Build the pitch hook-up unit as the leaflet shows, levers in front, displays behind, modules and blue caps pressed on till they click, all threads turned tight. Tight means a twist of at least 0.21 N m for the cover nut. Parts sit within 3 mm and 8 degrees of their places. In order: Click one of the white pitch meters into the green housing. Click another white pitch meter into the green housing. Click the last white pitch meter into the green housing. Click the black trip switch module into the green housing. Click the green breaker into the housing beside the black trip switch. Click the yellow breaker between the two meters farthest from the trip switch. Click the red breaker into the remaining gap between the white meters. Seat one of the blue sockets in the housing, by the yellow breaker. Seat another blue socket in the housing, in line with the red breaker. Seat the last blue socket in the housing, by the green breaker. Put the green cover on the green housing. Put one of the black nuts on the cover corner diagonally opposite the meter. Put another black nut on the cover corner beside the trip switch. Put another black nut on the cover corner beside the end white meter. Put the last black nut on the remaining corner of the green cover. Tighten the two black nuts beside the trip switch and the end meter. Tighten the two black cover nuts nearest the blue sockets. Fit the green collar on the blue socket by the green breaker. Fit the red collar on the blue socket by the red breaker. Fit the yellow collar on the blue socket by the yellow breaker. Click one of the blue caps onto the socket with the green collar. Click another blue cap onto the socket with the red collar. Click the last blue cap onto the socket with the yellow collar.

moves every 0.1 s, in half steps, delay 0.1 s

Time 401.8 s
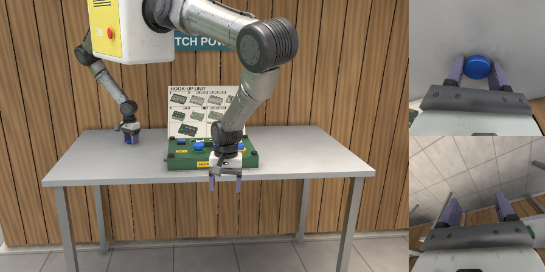C519 R515625480500600500401500511067e532515433 L403655664500600500421500561050e358541667

L500476500
L498454501
L501438502
L510428497
L525428489
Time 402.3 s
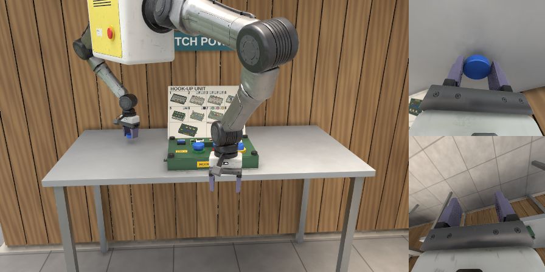C519 R515625480500600500401500511067e532515433 L403645664500600500420500561050e356534670

L550444473500498500500
L575462462500496500500e518522503
L601478449500494500500
L611486445500494500500
L615490441500492500500
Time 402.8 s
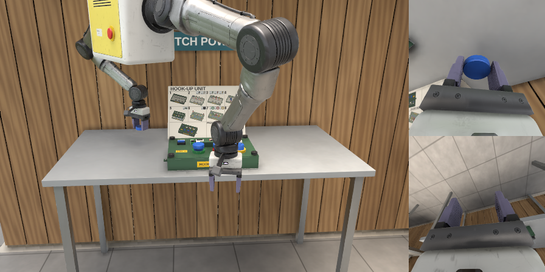C519 R515625480500600500401500511067e532515433 L421633655500600500419499558050e358533672

L617490443500492500500
L617488443499494498500
L615488444499494498500
L614488443500494500500
L615490441500494500500e599574466
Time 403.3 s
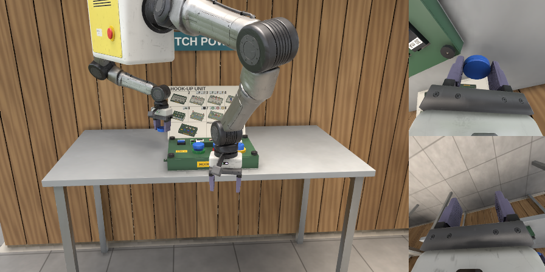C519 R515625480500600500401500511067e532515433 L450630640500600500415500553050e374557664

L615490441500494500500
L615488444500494500500
L614488443500494500500
L615488441500494500500
L614488443500494500500
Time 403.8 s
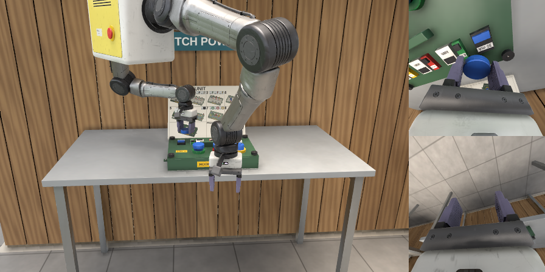C519 R515625480500600500401500511067e532515433 L483627624499600500412500548050e406576651

L614488443502494499500e615520453
L614488443500492497500
L615488444499492498500
L614488443500494500500
L615488441500494500500
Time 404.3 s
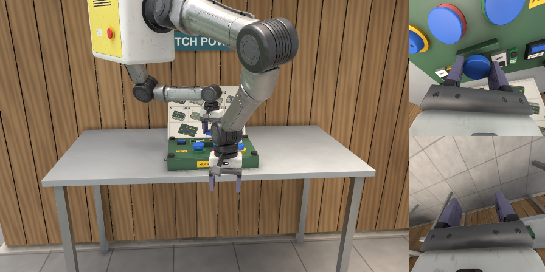C519 R515625480500600500401500511067e532515433 L510625610500600500410500543050e430579640

L611490442500494500500
L601494449499494498500e600472444
L579502460500496497500
L556510473
L528516487
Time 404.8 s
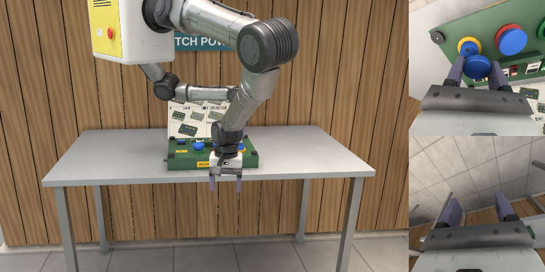C519 R515625480500600500401500511067e532515433 L535623597500600500408500539050e456574625

L510516497
L501510502500498500500
L500504500
hold
hold
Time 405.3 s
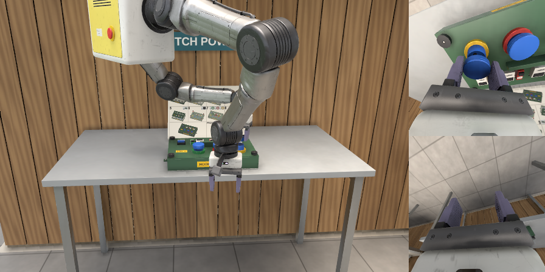C519 R515625480500600500401500511067e532515433 L537626596500600500407500538050e460572621

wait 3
L500506500
L499512498
L500520497
L500526497
L500528497
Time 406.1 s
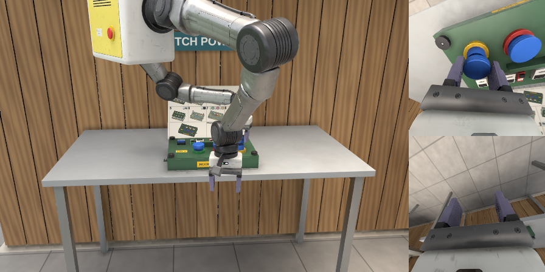C519 R515625480500600500401500511067e532515433 L537629596500600500407500538050e460572620

L499526498
L500526500
L500526503
L498526501
L497528500
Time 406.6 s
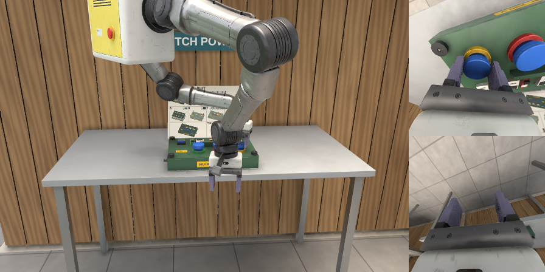C519 R515625480500600500401500511067e532515433 L538634596500600500408500538051e461572618

L497524500
L497520500
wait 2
L497514500
L497508500
L497502500
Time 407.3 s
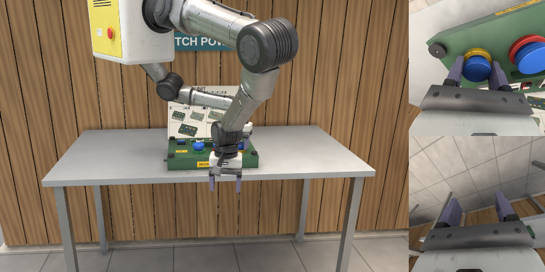C519 R515626480500600500401500511067e532515433 L538635596500600500408500538050e461572618

L497494500
L497490500
L500488500
hold
L500494500
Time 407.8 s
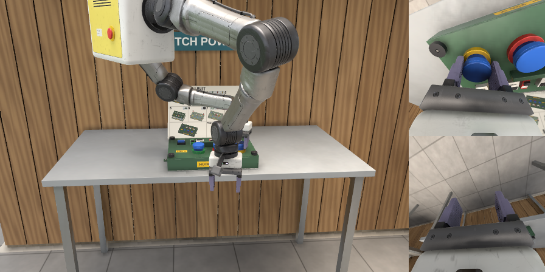C519 R515625480500600500401500511067e532515433 L537634596500600500407500538050e460573618

hold
hold
L500500500
L500506500498500501514
hold
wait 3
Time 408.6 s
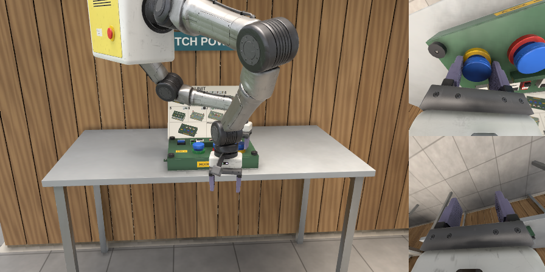C519 R515625480500600500401500511067e532515433 L537635596500600500407500538057e460573618

hold
hold
L500494500
L500482500
L500462500
L501442502e498496523
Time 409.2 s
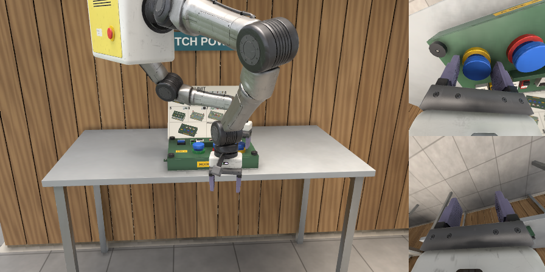C519 R515625480500600500401500511067e532515433 L537632596500600500407500538064e460573619

L501420502e502492527
L501406502
L500406500
L500416500
L500438500
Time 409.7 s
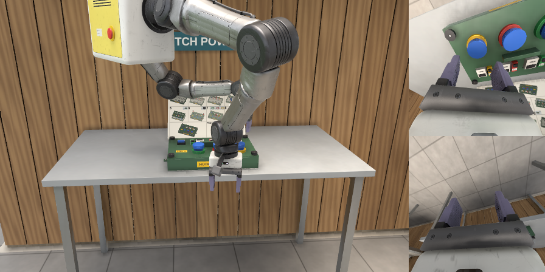C519 R515625480500600500401500511067e532515433 L537611596500600500407500538064e461571624

L500462500
L499484498
hold
hold
hold
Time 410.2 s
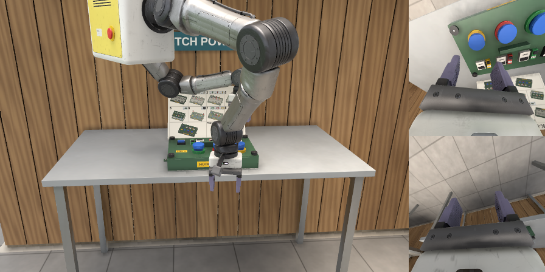C519 R515625480500600500401500511067e532515433 L537604596500600500407500538064e462570625

hold
hold
hold
hold
hold
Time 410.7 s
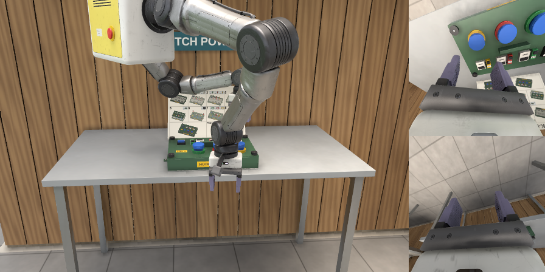C519 R515625480500600500401500511067e532515433 L537604596500600500407500538064e462570625

hold
hold
hold
hold
hold
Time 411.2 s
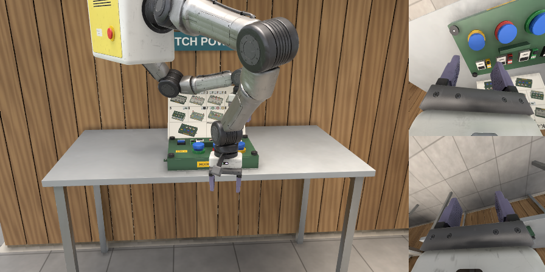C519 R515625480500600500401500511067e532515433 L537604596500600500407500538064e462570625

done
